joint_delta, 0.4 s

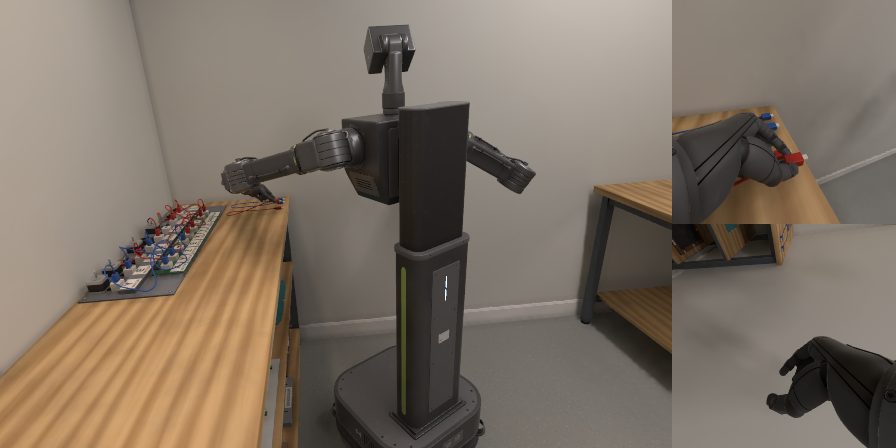R joints -49 37 61 133 68 -48 -58, 345 -496 137, 51 -52 -68, 78 61 12, 17, tips 13 19 104, 13 60 105, 5 36 62, -8 34 55, -18 33 50. L joints 72 39 -86 56 139 -55 -24, 607 158 56, -37 -59 -72, -85 53 1, 4, tips 13 -28 104, 13 -49 105, 6 -38 53, -8 -34 48, -18 -34 44. Torso joints 689. Base. Camera -838 796 526, 79 -51 -36, -56 -83 -6

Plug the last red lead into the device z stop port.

R500500501500501500500499t500500500i500500500m500500500r500500500l501500499 L568532478561497493567496t501490497i501510497m500500500r500500500l500500500 B500500500
